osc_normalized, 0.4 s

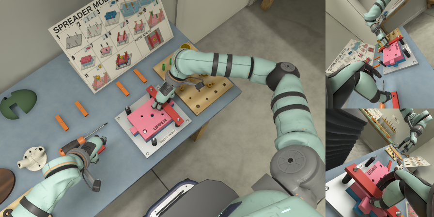R 451 -185 69, -1 2 -100, -1 100 2, 24, tips 13 19 105, 18 56 104, 4 57 104. L 436 85 147, 0 0 -100, -52 86 0, 27, tips 13 -12 105, 13 -67 105, 6 -37 62. Base. Camera 191 33 959, 27 -22 -94, -64 -77 0

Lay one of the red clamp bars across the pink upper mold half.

[0.000, 0.000, 0.000, 0.000, 0.000, 0.000, 0.04, 0.000, -0.027, 0.000, 0.000, 0.051, 0.004, 0.000, 0.046, 0.004, 0.000, 0.000, 0.000, 0.000, 0.000, 0.000, 0.32, 0.000, 0.000, 0.000, 0.000, 0.000, 0.000, 0.000, 0.000, 0.000, 0.000, 0.000, 0.000]
